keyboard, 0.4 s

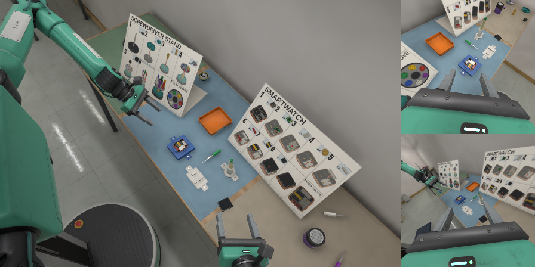R 94 734 185, -9 37 93, 98 18 3, 74. L -173 860 605, 69 68 -25, -34 0 -94, 60. Base. Camera 1021, 0 85 52, 100 -1 0

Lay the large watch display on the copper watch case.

R> d1 f75 w47 k6 q11 l6 L> a29 r16 w17 k1 e10 l2
